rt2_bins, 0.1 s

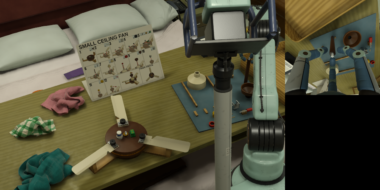R 496 -343 175, 0 0 -100, -51 86 0, 30, tips 0 -23 146, 20 11 146, -20 12 147. Base. Camera -707 728 1290, 70 -28 -65, -42 -91 -6

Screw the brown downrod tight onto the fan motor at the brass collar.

0 128 129 125 128 128 128 201 128 128 128 128 128 128 128 128 128 128 128 128
